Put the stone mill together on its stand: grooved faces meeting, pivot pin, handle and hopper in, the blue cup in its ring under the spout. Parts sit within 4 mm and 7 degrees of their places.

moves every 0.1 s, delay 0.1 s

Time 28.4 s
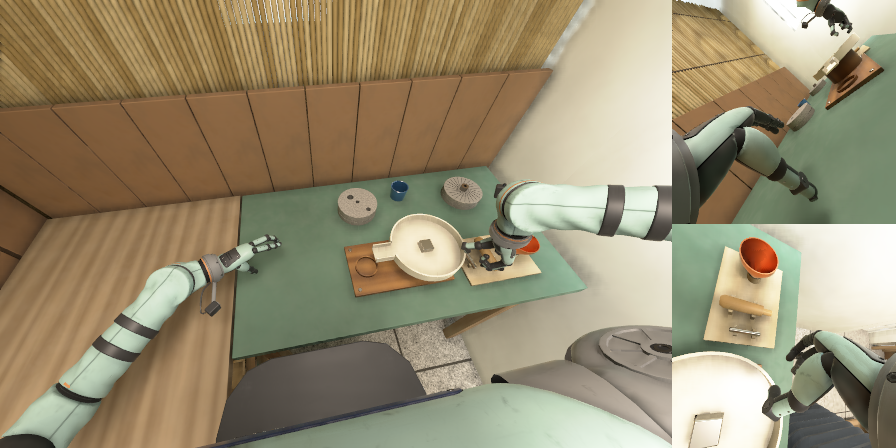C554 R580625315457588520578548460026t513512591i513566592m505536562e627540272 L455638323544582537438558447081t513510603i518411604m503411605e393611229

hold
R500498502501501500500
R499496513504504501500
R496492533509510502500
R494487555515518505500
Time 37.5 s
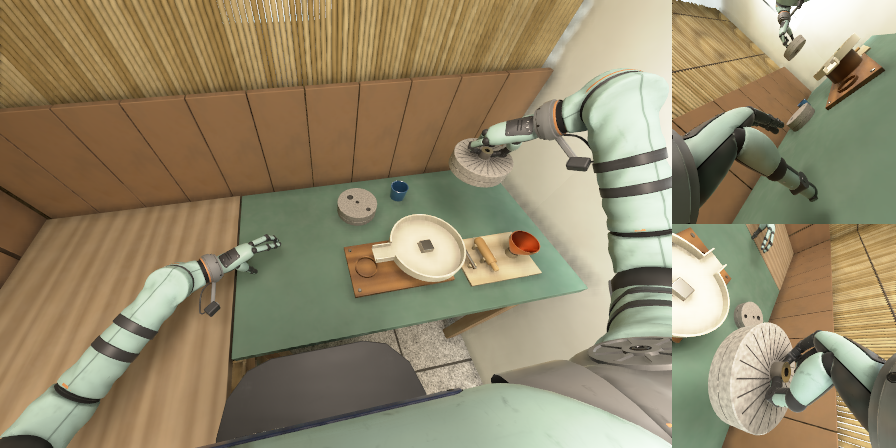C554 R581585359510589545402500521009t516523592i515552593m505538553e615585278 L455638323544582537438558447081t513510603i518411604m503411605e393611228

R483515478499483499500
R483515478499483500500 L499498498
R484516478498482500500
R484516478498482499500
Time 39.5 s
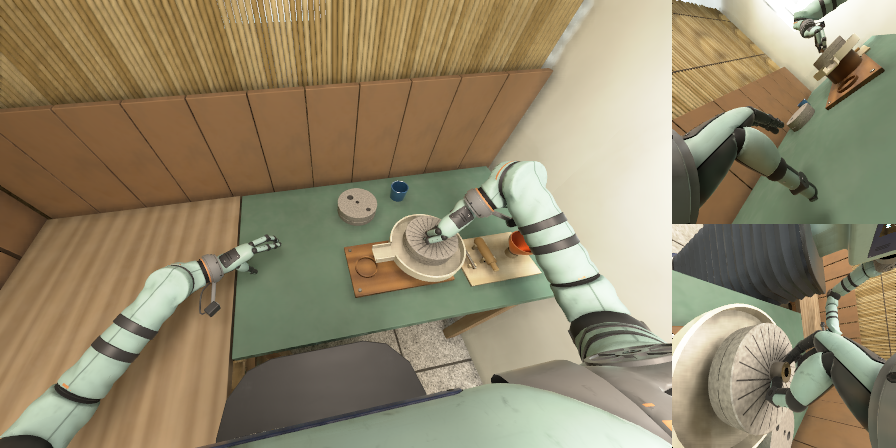C554 R557621330475591533422501437009t515523592i515552593m505538552e608602268 L455638323544582537438558447081t513510603i518411604m503411605e393611228

hold
hold
hold
R500495498499501499500
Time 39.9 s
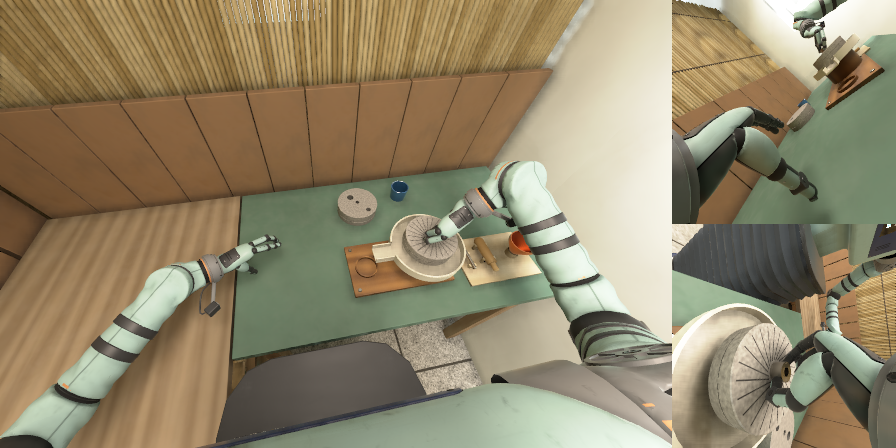C554 R557621330475591533422501437009t515523592i515552593m505538552e608602268 L455638323544582537438558447081t513510603i518411604m503411605e393611228

R500496498498502498500
R499498498498502498500
R499499498
R499500498
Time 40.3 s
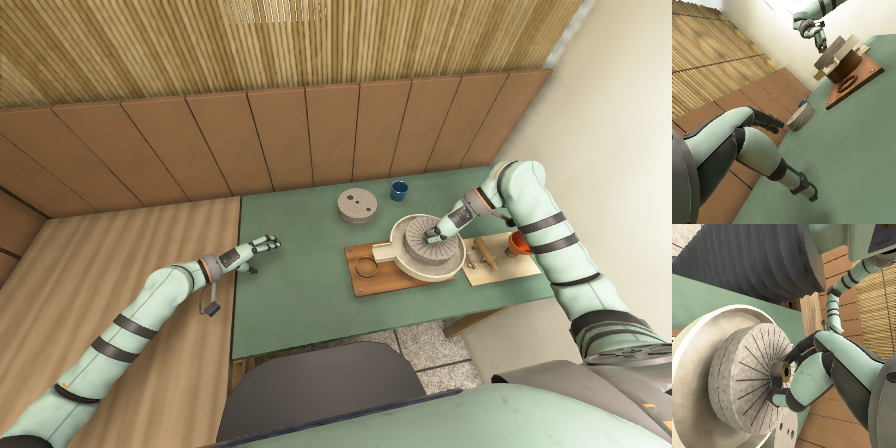C554 R557622330477592532421501439009t515523592i515552593m505538552e608602268 L455638323544582537438558447081t513510603i518411604m503411605e393611228

R500500498
R500500498
R500500498
R499500498
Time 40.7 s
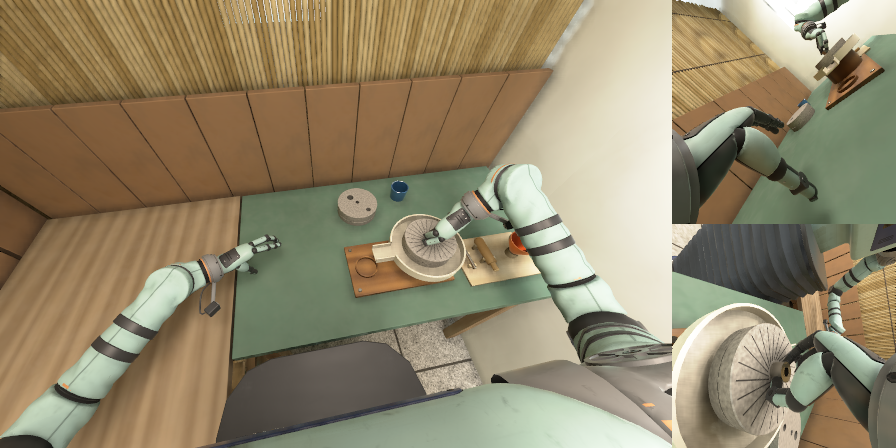C554 R557624330477592532421501439009t515523592i515552593m505538552e607603268 L455638323544582537438558447081t513510603i518411604m503411605e393611228

R499499498t498519488
R500499498
R500499498
hold
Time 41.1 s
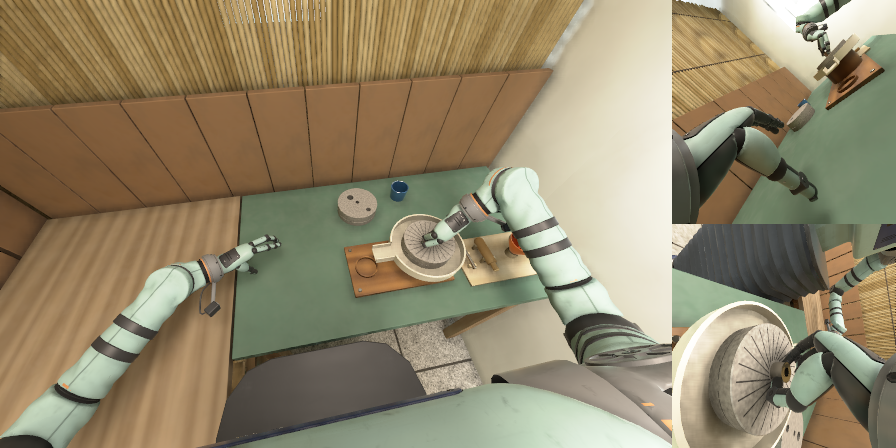C554 R558626330477592532421501439009t514523592i515552593m505538552e607604267 L455638323544582537438558447081t513510603i518411604m503411605e393611228

R500495498
hold
hold
hold
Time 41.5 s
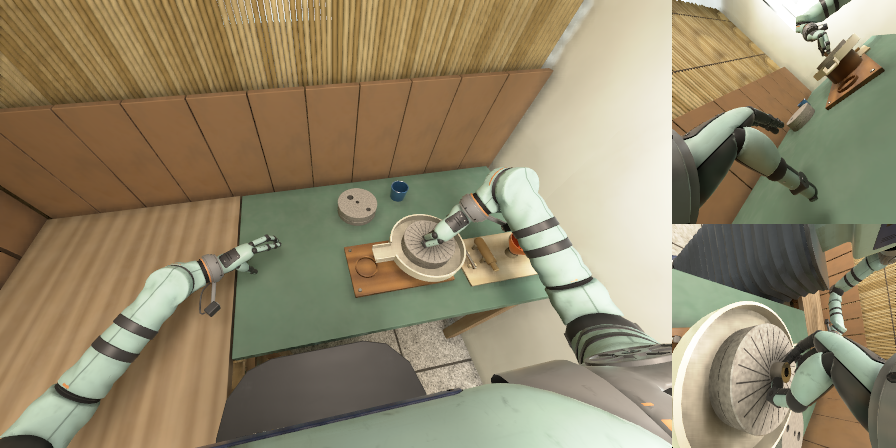C554 R558626330477592531421501439009t514523592i515552593m505538552e607603267 L455638323544582537438558447081t513510603i518411604m503411605e393611228

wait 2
Rt499519489i504481487
R499499499t499509495i502490494
Rt500499500i500499500
R499498499500500500500i500501500
R499498499t500498500i500502500
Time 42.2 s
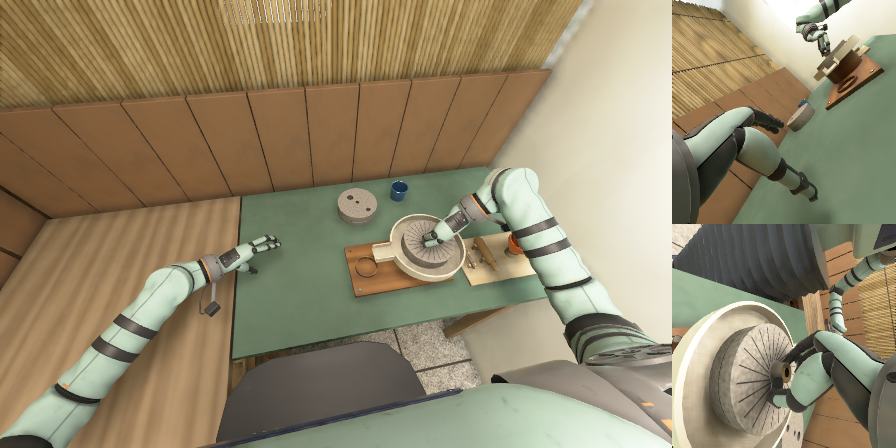C554 R558626330477592532421501439011t515522593i514553593m505538552e607604268 L455638323544582537438558447081t513510603i518411604m503411605e393611229

Rt500498499i500502499
Rt499497499i499503499
Rt499492500i499509499m500499504
Rt497490500i498511499m500498506
Rt499494499i499509499m500499507
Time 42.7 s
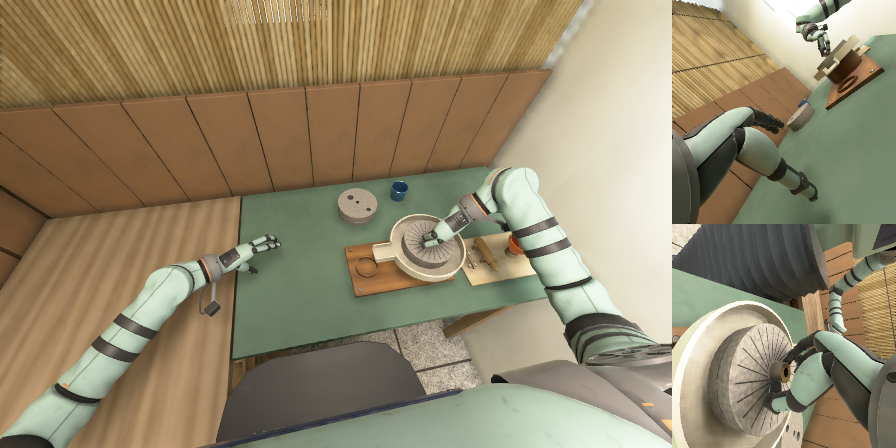C554 R558626330477592532421501439019t514516592i514560592m505537554e607603267 L455638323544582537438558447081t513510603i518411604m503411605e393611229

Rt500499498m500500505
Ri500501500m500501504
hold
hold
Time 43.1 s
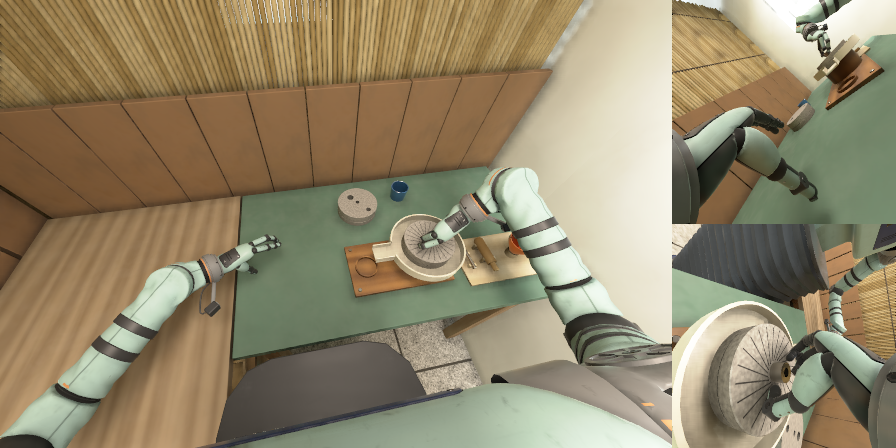C554 R558626330477592532421501439026t513513590i513566592m505536561e607603267 L455638323544582537438558447081t513510603i518411604m503411605e393611229

Rm500500501
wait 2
R500496499
R500492499
R499486499
R499481499
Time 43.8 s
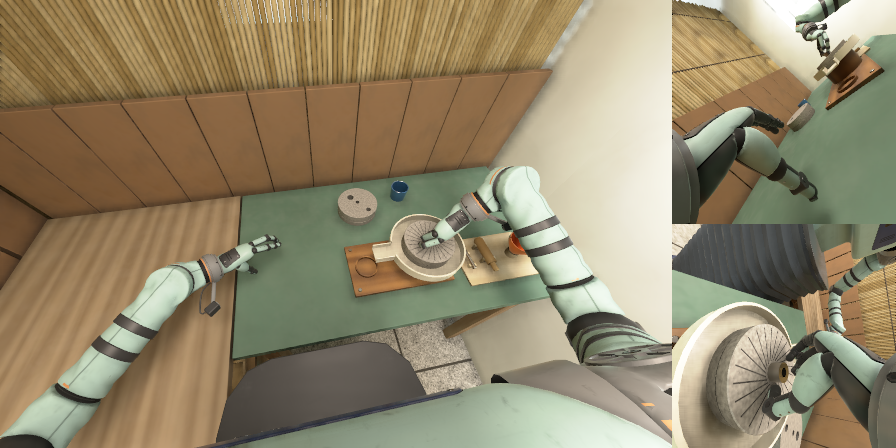C554 R558625330477592532421501439025t513513590i513566592m505537562e607603268 L455638323544582537438558447081t513510603i518411604m503411605e393611229

R500482499
R500486499
R500492499
R500496499
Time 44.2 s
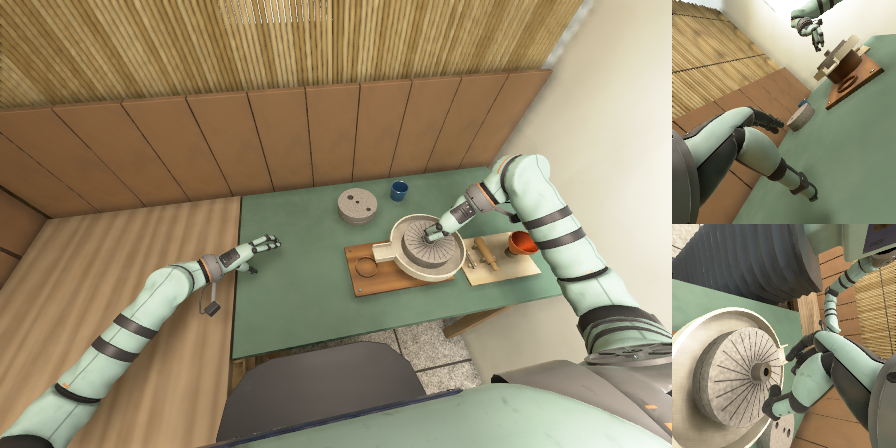C554 R558618330477592532421501439025t513513590i513566592m505537562e610599270 L455638323544582537438558447081t513510603i518411604m503411605e393611229

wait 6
R500499499
hold
hold
hold
Rt501500502i500501502
Rt501496507i499506508
Rt502489512i499515512
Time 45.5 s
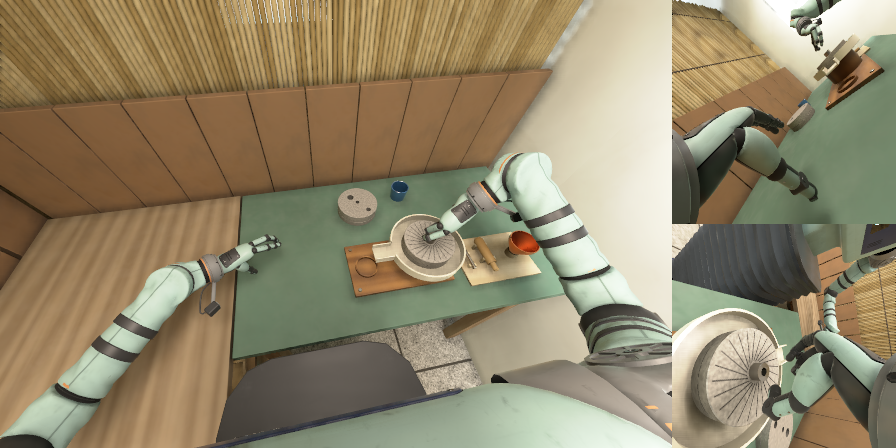C554 R558618330477592532421501439025t513513590i513566592m505537562e611598270 L455638323544582537438558447081t513510603i518411604m503411605e393611229

Rt500481511i500519509
Rt499481506i501515504
hold
Rt498494500i500503500
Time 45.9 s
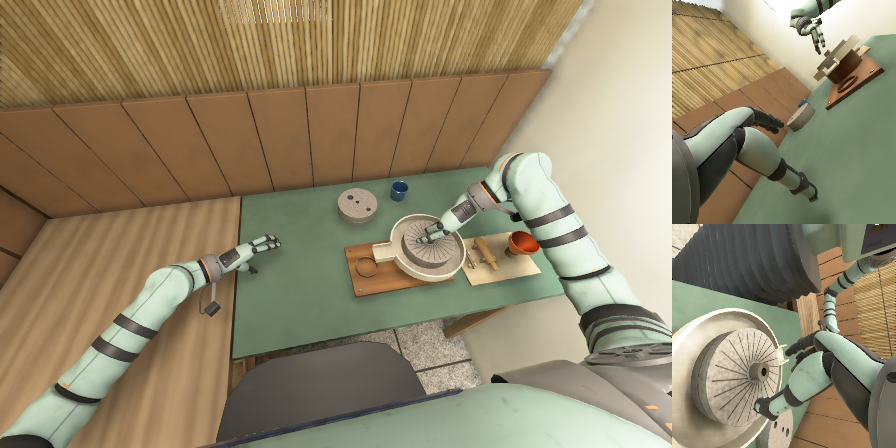C554 R558618330477592532421501439053t514495604i512586604m505537562e611598270 L455638323544582537438558447081t513510603i518411604m503411605e393611229

hold
Rt499501500
R502497499501501500500t500511501i500494501
R506494498502502500500t500514501i500489501
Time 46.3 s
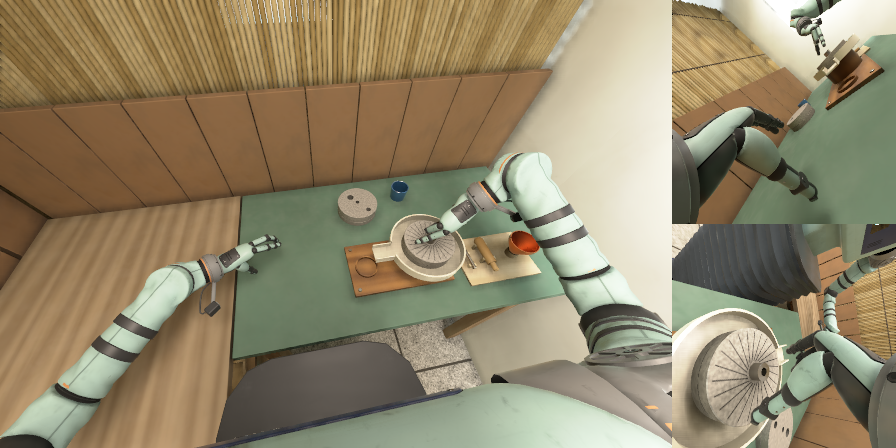C554 R558617330477592532420501439059t512491603i513589604m505537562e611598270 L455638323544582537438558447081t513510603i518411604m503411605e393611229

R513493497503504501500t500514501i500488501
R521493496505507503500t500512500i500490500e503507479
R528497495508510504500t500512500i500490500
R532502494509512504500t500513500i500489500
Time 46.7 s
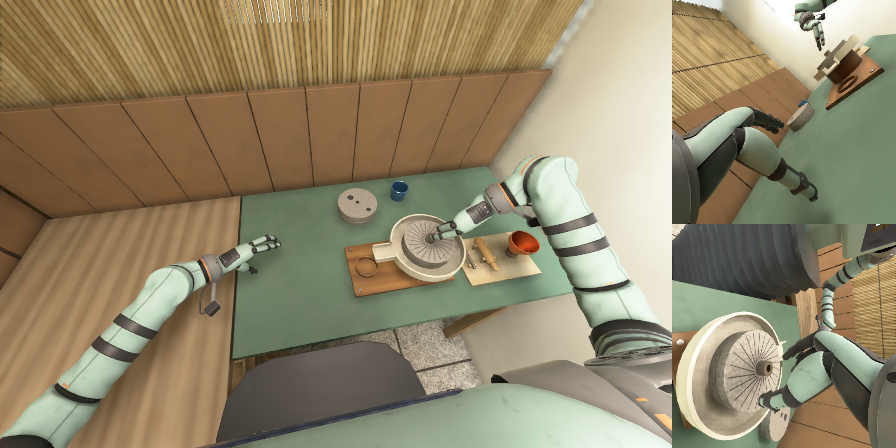C554 R565615330477589540415502447035t513507605i513574606m505537562e612599264 L455638323544582537438558447081t513510603i518411604m503411605e393611229

R533505494509513504500t500511500i500490500
R533508494509513504500i500490500
R533510494509513504500t500503499i500494499e483519471
R533512495509513503500t501515496i502482496m500500498
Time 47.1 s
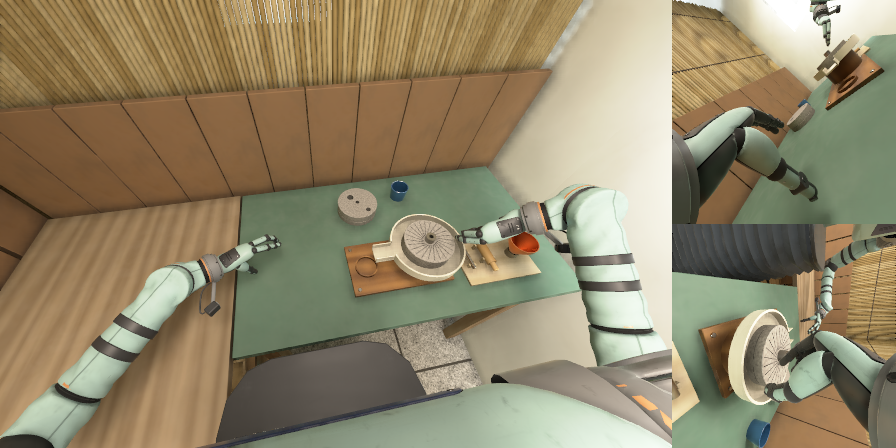C554 R580618328481581556407502465017t513519605i513562606m505537562e610606249 L455638323544582537438558447081t513510603i518411604m503411605e393611229

R530517495508512503500t500500499i500496500m499500500
R524524495507510503500t501509498i501490498m500500499
R516531496505507501500t500494502i499507502m500500501
R508536498503504500500i499506501e474516497
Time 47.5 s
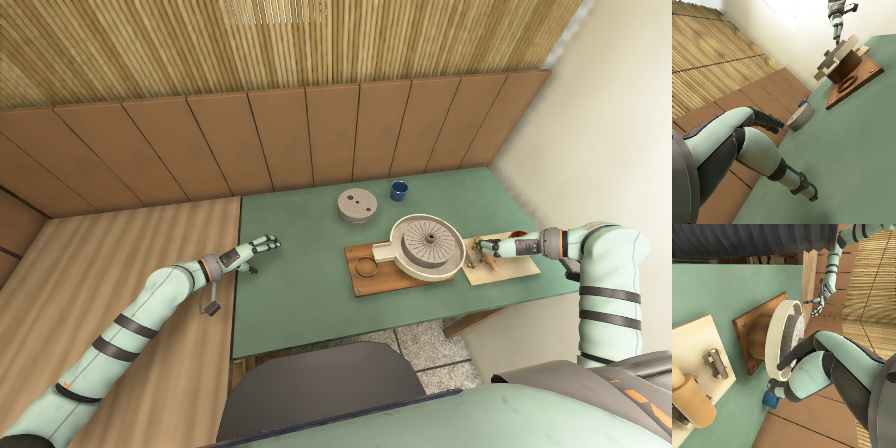C554 R593627327487573567402500480005t513526603i514551604m505536561e600614240 L455638323544582537438558447081t513510603i518411604m503411605e393611229

R502532499i499507501e478513502
R499523500
R499512500
R500503499
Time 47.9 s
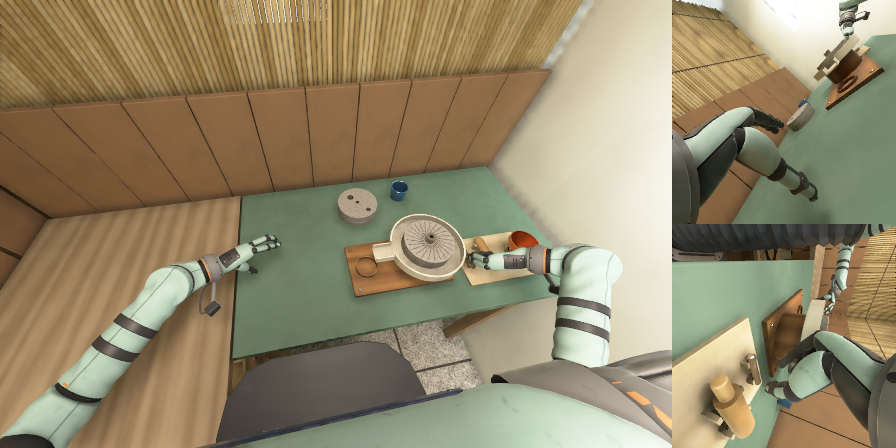C554 R594640326488571569402500483014t513521605i513558605m505537562e592619239 L455638323544582537438558447081t513510603i518411604m503411605e393611229

hold
hold
hold
R499503499
R499508499
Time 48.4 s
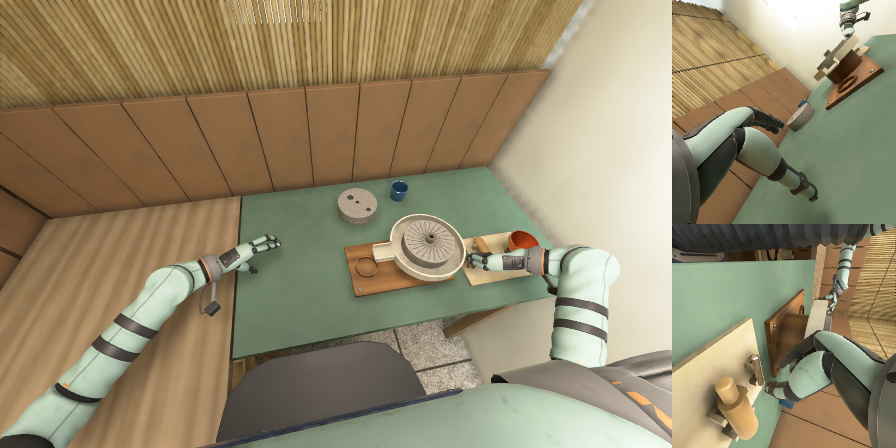C554 R594641326488571569402501483014t513521605i513558605m505537562e591619239 L455638323544582537438558447081t513510603i518411604m503411605e393611229

R500512499501500501500
R500514499
R500510499
R500505499
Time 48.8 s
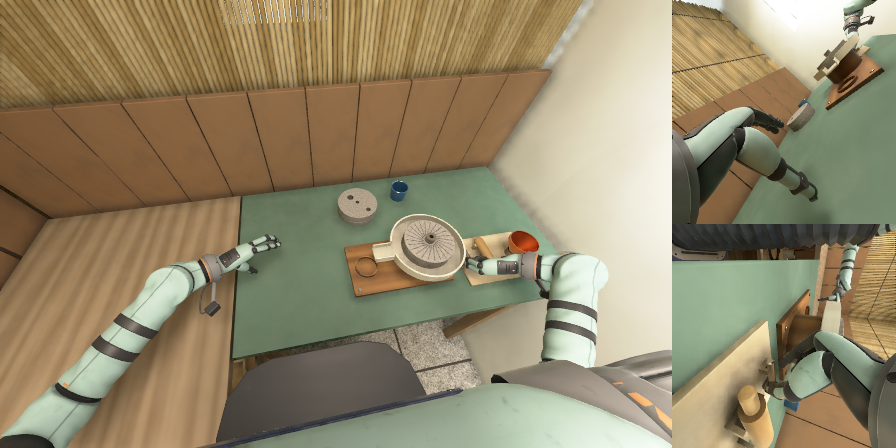C554 R594646326487571570402500483014t513521605i513558605m505537562e589621240 L455638323544582537438558447081t513510603i518411604m503411605e393611229

R500502499
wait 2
Rt500504500i500498500
Rt500506500i500495500
hold
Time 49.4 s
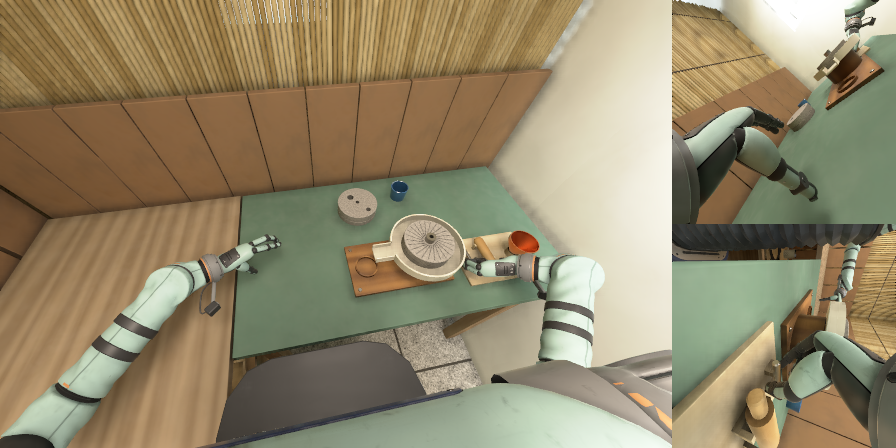C554 R594648326488571570402500483013t513521605i513558605m505537562e588621240 L455638323544582537438558447081t513510603i518411604m503411605e393611229

Rt500505500i500495500
Rt499505500i500495500
Ri500495500
Rt500505500i501495500
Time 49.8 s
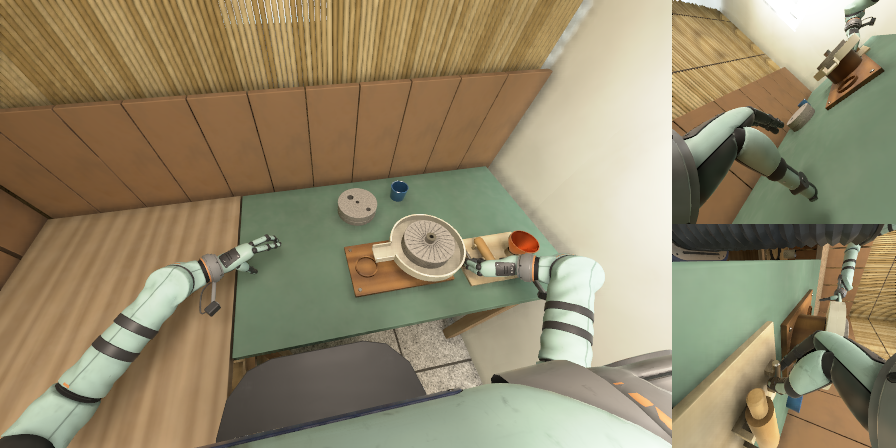C554 R594648326488571569402500483004t513528605i513552605m505537562e588621240 L455638323544582537438558447081t513510603i518411604m503411605e393611229

Rt500500499i500495500
hold
Rt501506498i501495498
Rt502513496i502491496m500500498
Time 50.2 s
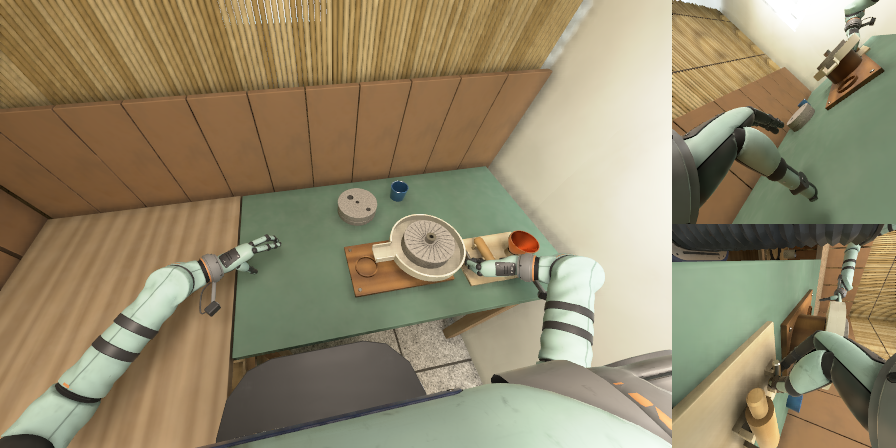C554 R594648326488571569402500483001t512528604i513548606m505537562e588621240 L455638323544582537438558447081t513510603i518411604m503411605e393611229

Rt502517495i502488495m500500497
R500497499t502515495i502488495
R499494499m500500497
R499491499
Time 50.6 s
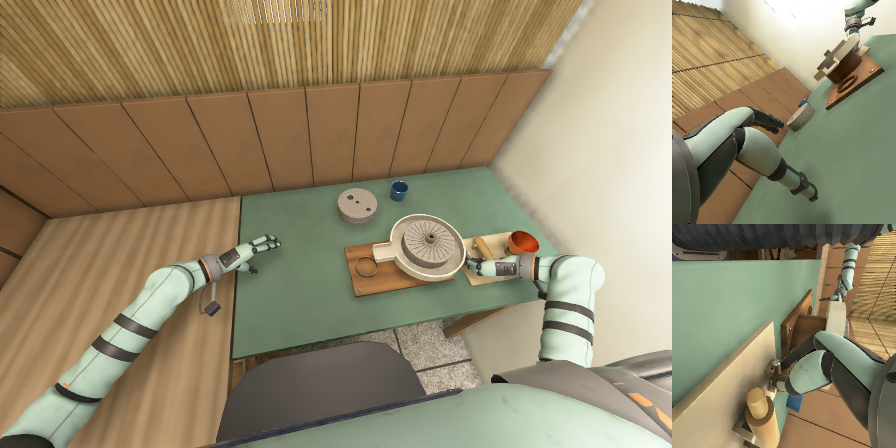C554 R594648326488571569402500483000t513531604i513548605m505537560e588621240 L455638323544582537438558447081t513510603i518411604m503411605e393611229

R500487499t501509497i501491497m500500497
R500484499t501506498i501495498e505498500
R500485499m500500497e504498501
R500489500
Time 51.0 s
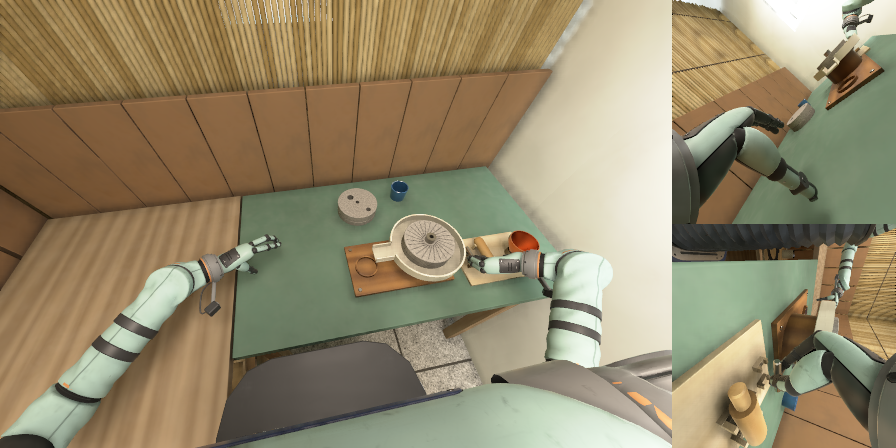C554 R594643326488571569402500483000t513530604i513548605m505537557e590620239 L455638323544582537438558447081t513510603i518411604m503411605e393611229

R500494499
hold
hold
hold
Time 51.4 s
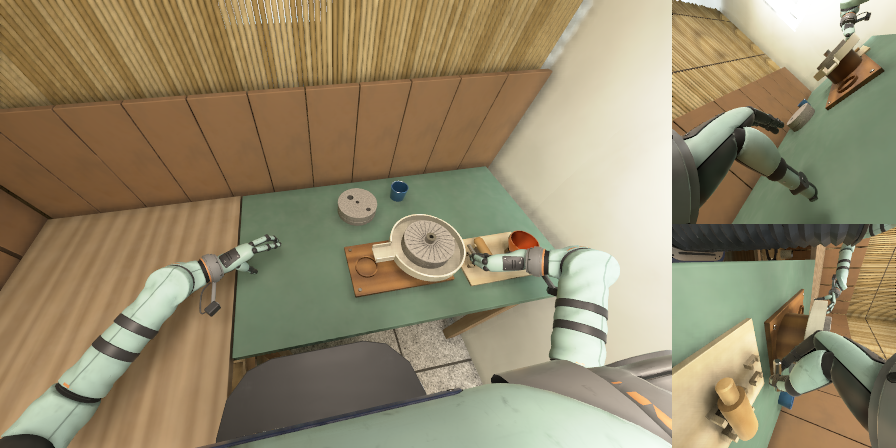C554 R594641326488571569402500483000t513531604i514549605m505537555e591620239 L455638323544582537438558447081t513510603i518411604m503411605e393611229

hold
R499490500
R499480500
R499470499499501501500
R497463498498502502500
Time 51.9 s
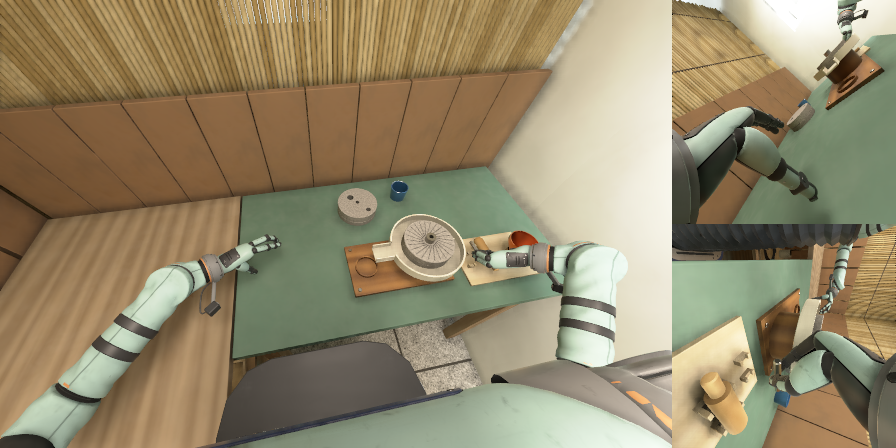C554 R594635327488571569401500483000t513531604i514549605m505537555e593618239 L455638323544582537438558447081t513510603i518411604m503411605e393611229

R494467498495505504500i501493498e514492500
R491475499492508507500t501507498i501491497m500501499
R488482499491509509500t501506499i501493498
R487487499490510510500t500505499
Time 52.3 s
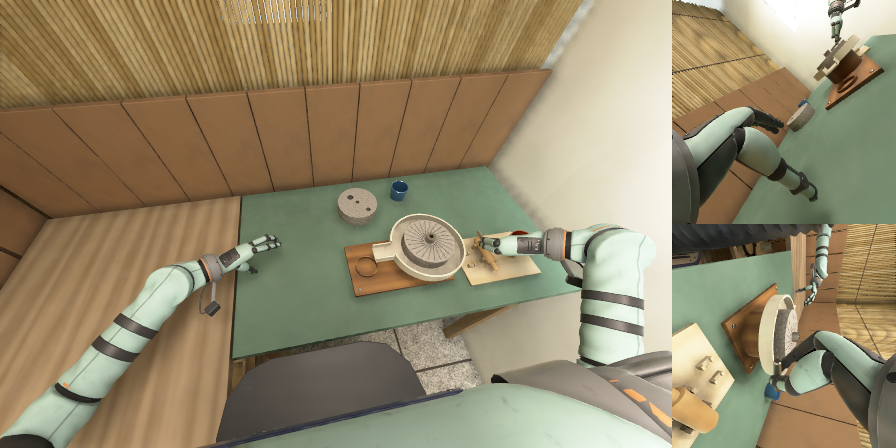C554 R591623326489577563401491493000t513530604i514548605m505537554e599615238 L455638323544582537438558447081t513510603i518411604m503411605e393611229

R487489499489511510500i501494498
R488491499489512509500t500506498
R488492499490512509500m500500501
R488492500490511510500
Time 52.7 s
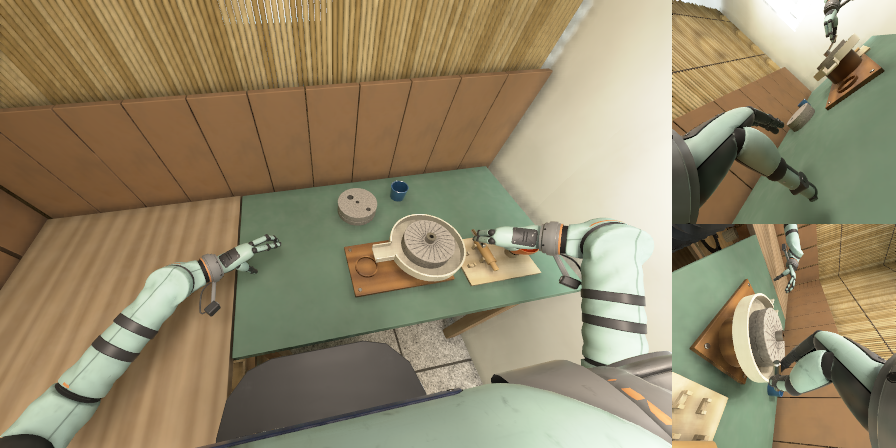C554 R586620326488584553403479511000t513530605i514548605m505538554e601613237 L455638323544582537438558447081t513510603i518411604m503411605e393611229

R488492500489511510500t501507498
R488492500489511509500e499500502
R489492501490511509500
R489492501490511510500t501506498
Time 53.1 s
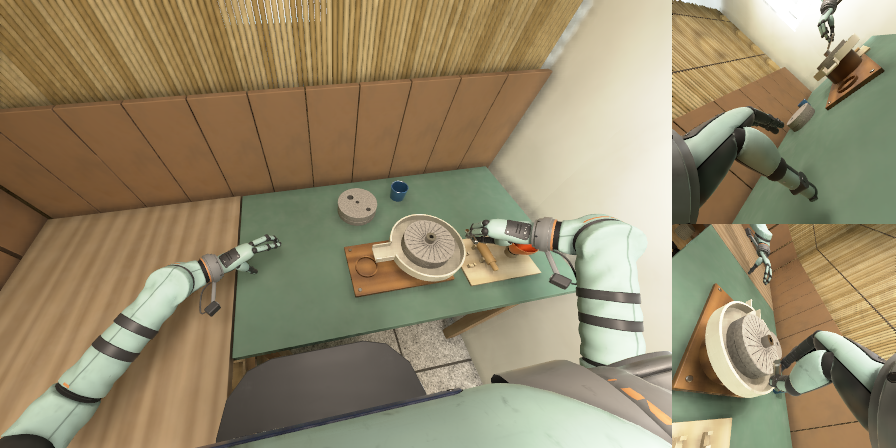C554 R580617326483590539412468535000t513530604i514548605m505538555e601613238 L455638323544582537438558447081t513510603i518411604m503411605e393612229

R489492500489511510500
R490492500489512509500t501507498
R490493501489512509500t501508498i501492498m500500499
R490493501489511510500t501510497i501491497
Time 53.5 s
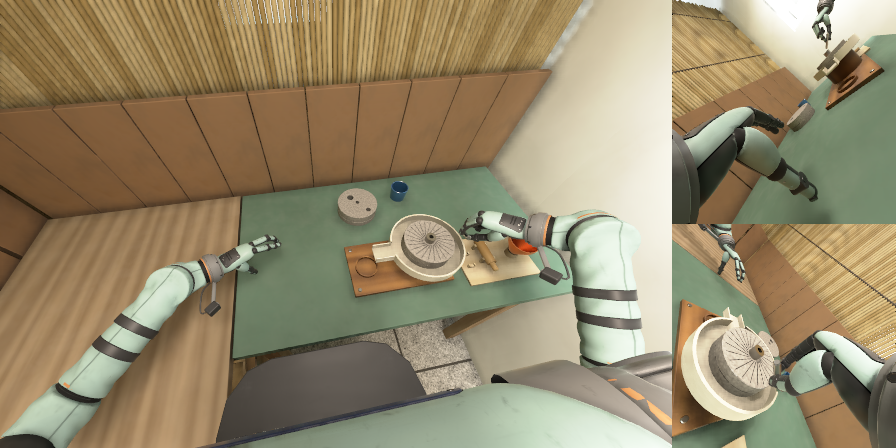C554 R576614326476593528423464553000t513530604i514548605m505538555e603612238 L455639323544582537438558447081t513510603i518411604m503411605e393611229

R490493501490511510500t501511497i501489496
R490493502490511509500t502512496i502488495m500500499e499501503
R491493502489511509500t502513495i503487495e500501504
R492493501489512509500i502487495
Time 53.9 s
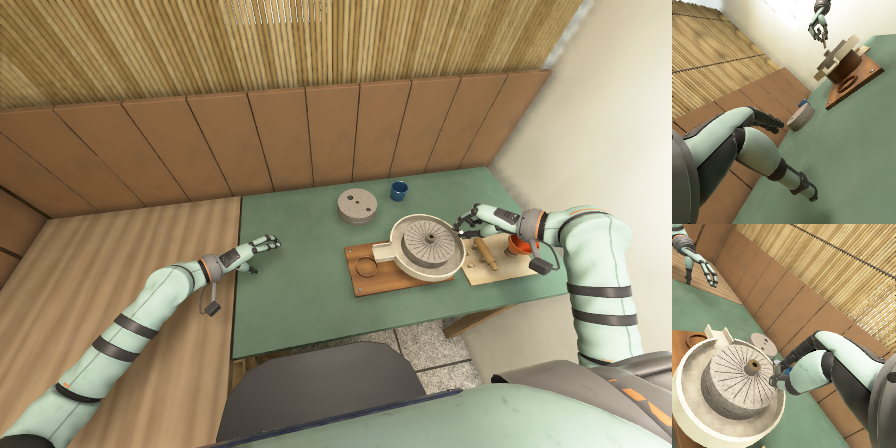C554 R570612327465592516442465574000t513530605i514548605m505538553e603612239 L455639323544582537438558447081t513510603i518411604m503411605e393611229

R492493501490512509500
R492493502490511510500
R492493502489511510500
R492494501489511509500
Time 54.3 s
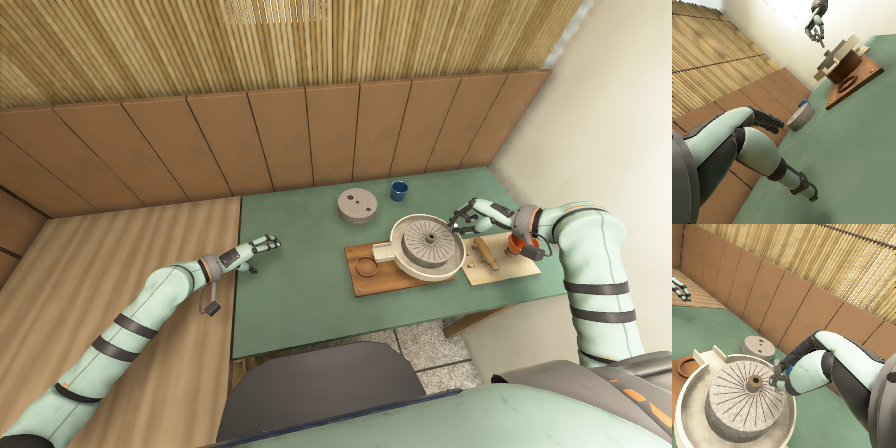C554 R566609328454588508461472588000t513531604i513548605m505538553e604611241 L455638323544582537438558447081t513510603i518411604m503411605e393611229

R492494501490511509500
R493495501489512510500e499501503
R493496501489512510500
R493496501490511509500
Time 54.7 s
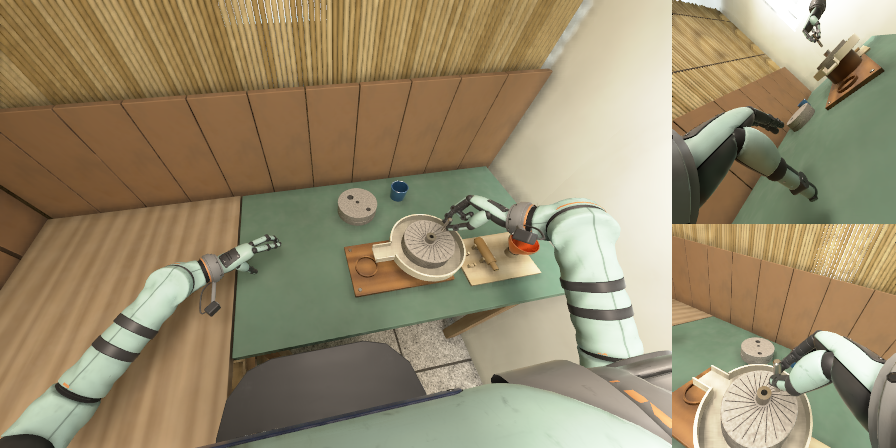C554 R563607329442581502482484597000t513531604i513548605m505538553e605610242 L455638323544582537438558447081t513510603i518411604m503411605e393611229

R494498501490510508500
R495502500491509507500
R496507499495506505500t501509498i502491497
R498510499497503503500t500505499i501494498
